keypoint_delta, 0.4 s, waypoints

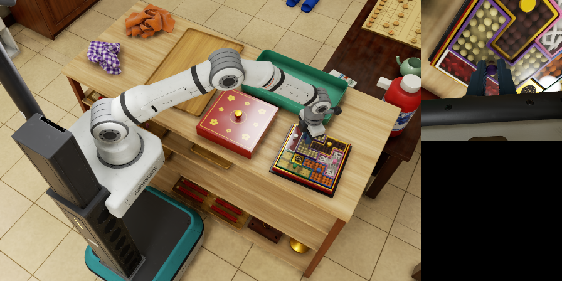R 336 1256 846, 0 100 0, 32 0 -95, 15. Base. Camera 1314, -2 83 56, 100 2 0

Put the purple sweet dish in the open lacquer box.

R500507500505499486495499514 B500500500
